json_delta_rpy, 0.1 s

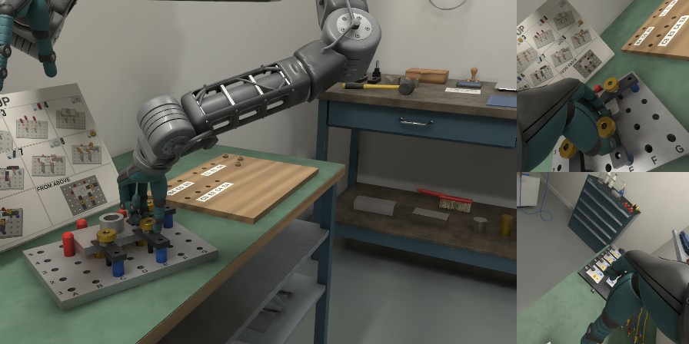R 635 -47 371, 0 0 -100, 100 0 0, 96, tips 15 -12 123, 21 106 124, 4 106 125, -13 107 122. L 418 9 82, 0 1 -100, 59 81 1, 37, tips 15 -20 124, 23 -73 125, 6 -73 125, -10 -40 66. Base. Camera 1220 391 471, -92 -21 -32, -22 97 1

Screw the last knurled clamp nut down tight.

{"left": {"rotation": {"roll": -0.1, "pitch": -0.1, "yaw": 7.6}}}
